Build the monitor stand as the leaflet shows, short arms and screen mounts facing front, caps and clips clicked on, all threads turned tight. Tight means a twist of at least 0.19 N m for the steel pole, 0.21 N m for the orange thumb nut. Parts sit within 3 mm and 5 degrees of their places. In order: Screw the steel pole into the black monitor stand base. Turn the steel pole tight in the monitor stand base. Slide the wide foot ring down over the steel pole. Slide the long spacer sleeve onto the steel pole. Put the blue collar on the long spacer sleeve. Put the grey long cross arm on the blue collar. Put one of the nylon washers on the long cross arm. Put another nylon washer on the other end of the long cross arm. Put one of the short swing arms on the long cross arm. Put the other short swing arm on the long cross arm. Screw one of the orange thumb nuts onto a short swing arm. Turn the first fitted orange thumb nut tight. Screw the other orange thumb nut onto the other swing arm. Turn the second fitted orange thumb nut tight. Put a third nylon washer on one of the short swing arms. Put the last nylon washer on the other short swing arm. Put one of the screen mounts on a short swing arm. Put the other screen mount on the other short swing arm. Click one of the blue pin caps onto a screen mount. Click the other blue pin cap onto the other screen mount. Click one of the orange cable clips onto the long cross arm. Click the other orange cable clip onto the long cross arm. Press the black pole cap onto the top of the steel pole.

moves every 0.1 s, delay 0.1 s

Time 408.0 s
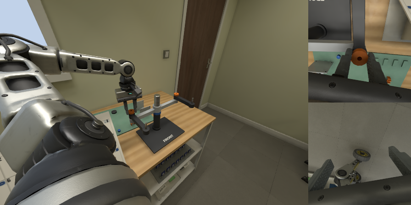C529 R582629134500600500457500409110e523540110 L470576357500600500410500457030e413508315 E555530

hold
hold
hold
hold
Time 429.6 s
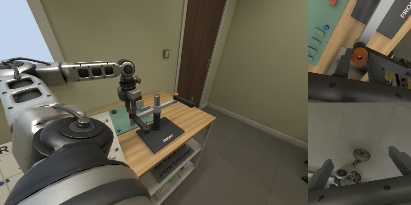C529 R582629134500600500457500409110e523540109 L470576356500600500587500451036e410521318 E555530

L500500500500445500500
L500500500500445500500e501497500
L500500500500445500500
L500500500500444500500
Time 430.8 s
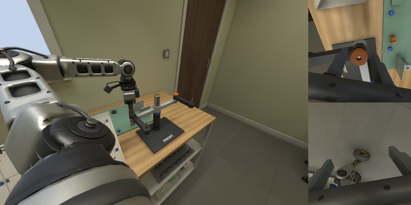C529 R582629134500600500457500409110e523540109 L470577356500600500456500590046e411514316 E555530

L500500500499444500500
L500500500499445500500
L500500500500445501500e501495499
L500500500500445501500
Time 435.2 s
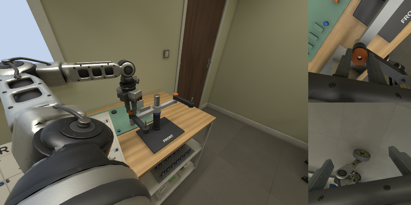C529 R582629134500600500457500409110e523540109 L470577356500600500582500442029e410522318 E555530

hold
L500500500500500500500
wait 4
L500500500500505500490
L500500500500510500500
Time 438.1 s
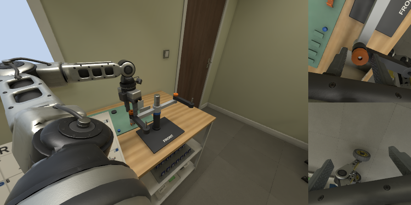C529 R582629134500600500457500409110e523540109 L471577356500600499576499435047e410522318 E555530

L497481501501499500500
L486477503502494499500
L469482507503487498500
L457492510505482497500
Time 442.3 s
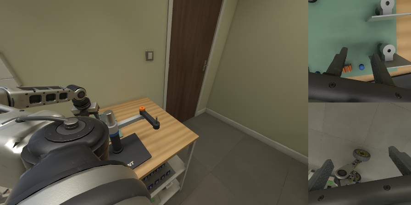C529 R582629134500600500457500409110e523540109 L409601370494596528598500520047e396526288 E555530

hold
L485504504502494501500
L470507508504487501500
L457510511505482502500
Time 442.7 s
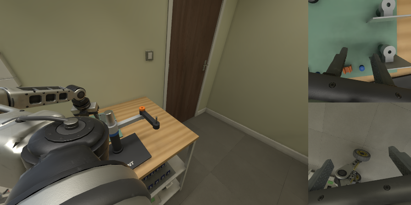C529 R582629134500600500457500409110e523540109 L404602371492595529597500526047e396527288 E555530

L449512513506480503500
L446513514507478503500
L445513513507477504500e501515512
L445512513506477505500
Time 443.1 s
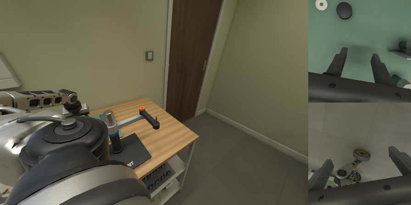C529 R582629134500600500457500409110e524540109 L382607377479592533584500555047e396532292 E555530

L445512513506477506500
L446513513505478506500
L448512511504479506500
L457509509504482505500
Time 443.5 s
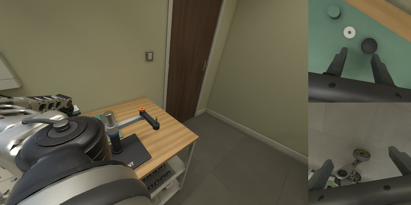C529 R582630134500600500457500409110e524540109 L358614383461587530561500580047e400540304 E555530

L468506507503487504500
L483503504501493503500
hold
hold
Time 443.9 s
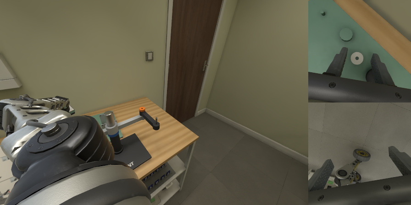C529 R582630134500600500457500409110e524540109 L347616385452584525547500588047e404545311 E555530

hold
L500510500
L500519501
L500519502
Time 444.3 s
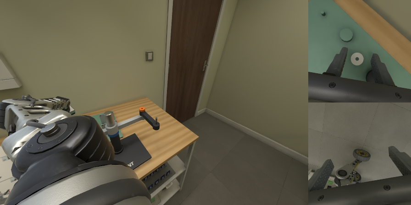C529 R582630134500600500457500409110e524540109 L346619385452584525547500588047e405548313 E555530

L500516501e506517503
L500514499e504517500
L500512499e504513501
L500506500
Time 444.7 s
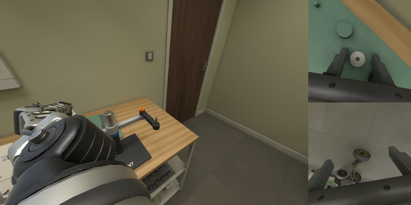C529 R582630134500600500457500409110e524540109 L347626385452584525547500588047e408554314 E555530

hold
L500501500
hold
L500501500500500500460
L500501500500500500460
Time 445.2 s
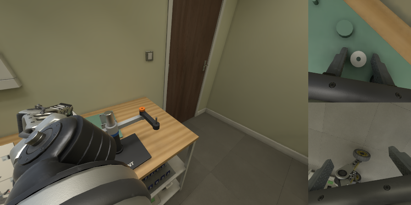C529 R582630134500600500457500409110e524540109 L347627385452584525547500588047e408554314 E555530

L499501499500500500467
hold
hold
hold
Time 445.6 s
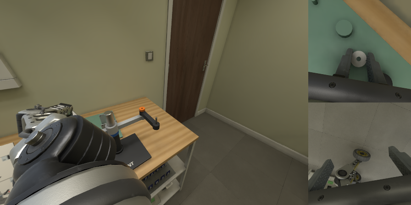C529 R582630134500600500457500409110e524540109 L347627385452584526547500588028e408554314 E555530

L500499499
L501487499500499500500
L505472498500497500500e488480487
L517465492500492500500
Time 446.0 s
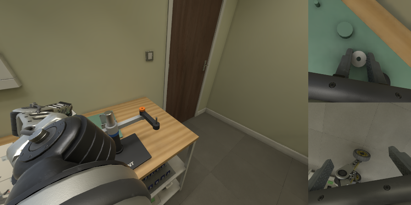C529 R582630134500600500457500409110e524540109 L347623385452584525546500589028e406552312 E555530

L528464486500487500500
L536466483500484500500
L541469481500481500500
L543471479500480500500e496483490
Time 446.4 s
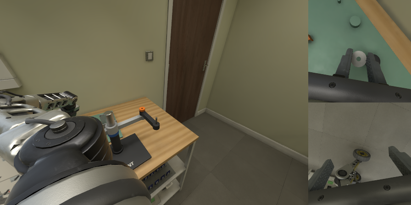C529 R582630134500600500457500409110e524540109 L363605378447584513523499597028e400536303 E555530

L543471479499480499500e498489494
L543471479499480499500
L544471479499480500500
L544471479499479500500
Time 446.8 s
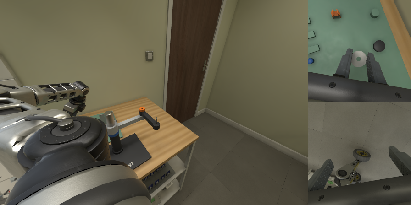C529 R582630134500600500457500409110e524540109 L382592369445584497494499600028e399531301 E555530

L544471479500479499500
L545471479500480499500e505484508
L545471479499480499500e509473512
L546471480499480499500e511471512
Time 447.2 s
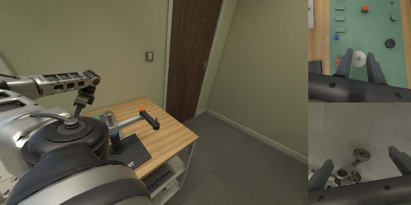C529 R582630134500600500457500409110e524540109 L401579359449584482465499593028e401524304 E555530

L546471480499480499500e512473511
L546471479499480499500e513473510
L546472479499479499500e515472509
L547473480499479499500e517470508
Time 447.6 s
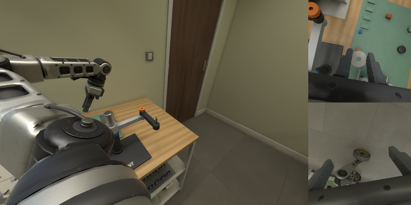C529 R582630134500600500457500409110e524540109 L421566350456584467438499579028e407511308 E555530

L548474480500479499500e519468505
L551481479500478499500e521467504
L554489477500477499500e524468504
L555496477500476498500e520477505
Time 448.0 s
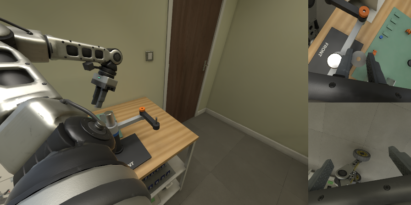C529 R582630134500600500457500410110e524540109 L442557341468584456417498556028e416497310 E555530

L556500478500475498500e514488507
L555505479499476498500e510497510
L553510480499477498500e506505512
L543512484500481499500e504506511
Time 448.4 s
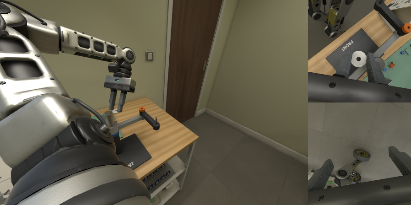C529 R582630134500600500457500409110e524540109 L466559331486584447403499524028e421494314 E555530

L531513489500486499500
L517509494500492498500
L506503499
hold
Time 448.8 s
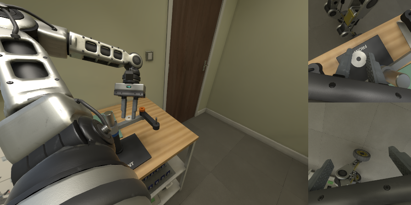C529 R582630134500600500457500409110e524540109 L474563328494584446401500511028e422496316 E555530

hold
B499500500
B491500498
B477500494
B462500491
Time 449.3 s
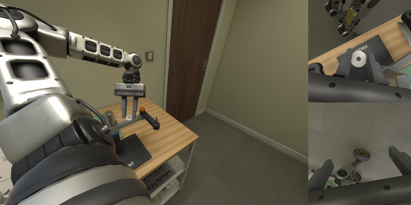C530 R582630134500600499458499409110e521540108 L474563328494584446401500511028e421496315 E555530

B453501489
L499500499 B452501489
B459500490
B473500494
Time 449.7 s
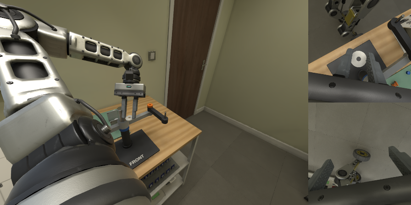C529 R582630134500600500457500410110e524540110 L474563328494584446401500511028e423496317 E555530

B488500498
B489500501
B477500502
B462500503
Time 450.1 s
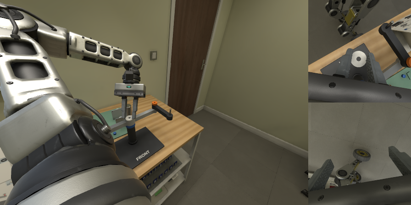C529 R582630133500600500458500409110e523540109 L474563328494584446401500511028e422496316 E555530

B453500504
B453500504
B461500503
B476500502
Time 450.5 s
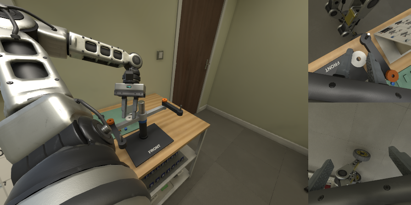C529 R582630134500600500457500410110e523540109 L474563328494584446401500511028e421496316 E555530

hold
hold
hold
hold
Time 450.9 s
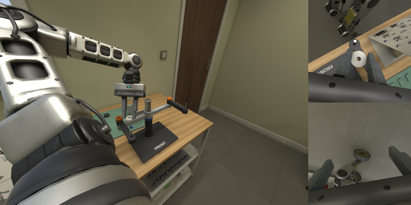C529 R582630134500600500457500409110e524540109 L474563328494584446401500511028e422496316 E555530

hold
hold
L502501491
L503502482
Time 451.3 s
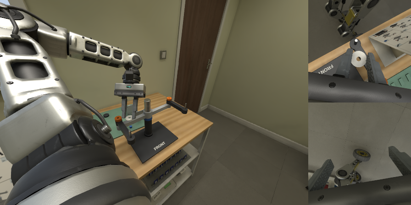C529 R582630134500600500457500409110e524540109 L474563328494584446401500511028e422495316 E555530

L503503478
L503504480500499500500
L502506487
L501507493
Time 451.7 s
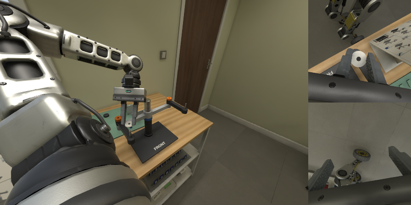C529 R582630134500600500457500409110e524540109 L476564320494584446401500511028e421494313 E555530

L501508497
L500508499
L500505500
L500502500
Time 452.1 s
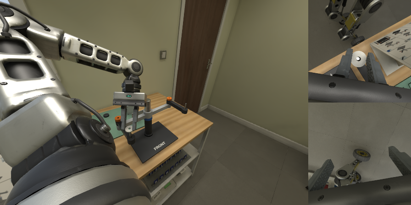C529 R582630134500600500457500409110e524540109 L476568318494584446401500510028e421495314 E555530

hold
hold
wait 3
L500502500
L500504500
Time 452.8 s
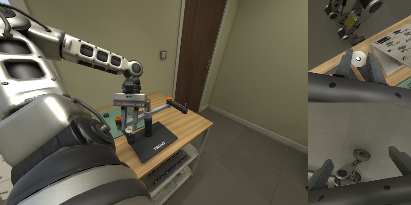C529 R582630134500600500457500409110e524540109 L476569318494584446401500510028e421495314 E555530

L500505500
L500506500
L500506500
L500505500
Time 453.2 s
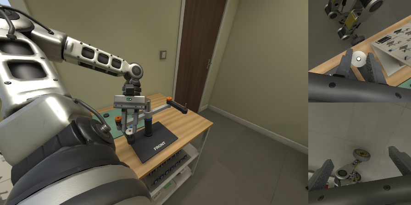C529 R582630134500600500457500409110e524540109 L476571318494584446401500510028e421496315 E555530

L500505500
L500506500
L500506500
L500505500
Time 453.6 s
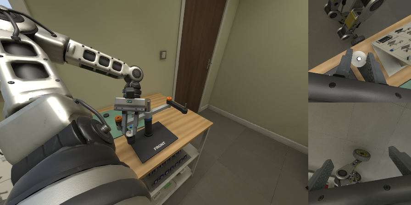C529 R582630134500600500457500409110e524540109 L476574318494584446401500511028e421497316 E555530

L500505500
L500506501
L500506501
L500505500
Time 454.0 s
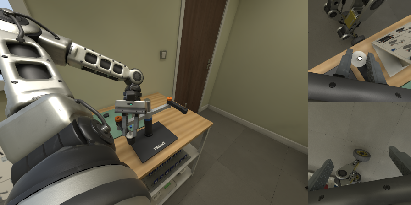C529 R582630134500600500457500409110e524540109 L476576318494584446401500510028e422498318 E555530

L500505500
L500506500
L500506500
L500505500
